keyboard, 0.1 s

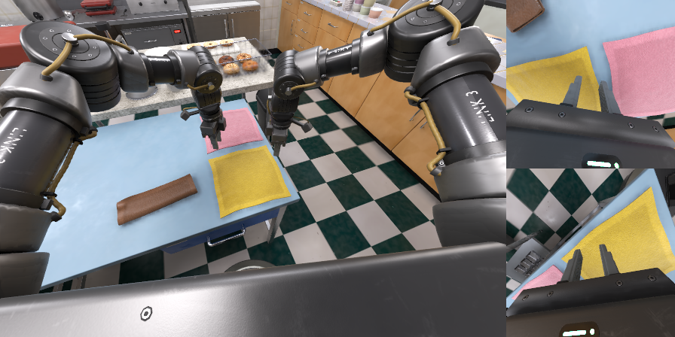R 90 483 439, 0 100 -1, -15 -1 -99, 33. L -144 483 474, -1 100 -1, 15 1 99, 33. Base. Head -6 54. Camera 1419, 0 81 58, 100 0 0

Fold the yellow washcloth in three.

R> a1 L> a1 B 0 0 0.1
